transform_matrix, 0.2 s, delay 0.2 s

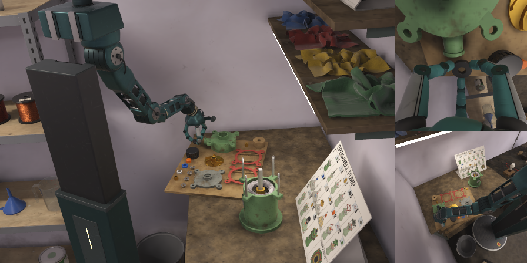R 580 -23 49, 0 0 -100, -95 31 0, 35, tips 0 -24 151, 24 14 152, -23 13 151. Base. Camera -928 -946 1041, 75 46 -47, 48 -87 -8
matrix: -0.313 -0.950 0.002 0.580 -0.950 0.313 0.002 -0.023 -0.002 -0.001 -1.000 0.049; gripper: 0.035; thumb: 0.000 -0.024 0.151; index: 0.024 0.014 0.152; middle: -0.023 0.013 0.151
base: 0.000 0.000 0.000

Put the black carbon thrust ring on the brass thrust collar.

matrix: -0.449 -0.894 0.003 0.547 -0.894 0.449 0.003 -0.057 -0.004 -0.001 -1.000 0.128; gripper: 0.020; thumb: 0.000 -0.016 0.148; index: 0.013 0.008 0.148; middle: -0.013 0.007 0.147
